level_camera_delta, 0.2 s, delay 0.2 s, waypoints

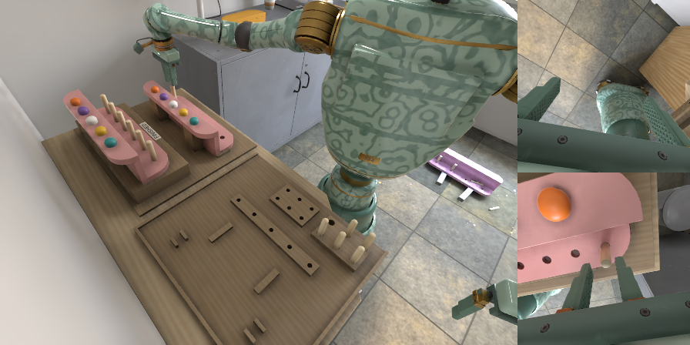R -305 522 935, 0 100 0, -69 0 72, 31. L 452 526 121, 0 100 0, -91 0 42, 110. Base. Camera 638, 3 74 68, 100 -5 0

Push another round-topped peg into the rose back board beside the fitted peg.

R540460430500499500505 L502500500500500500500 B500500500
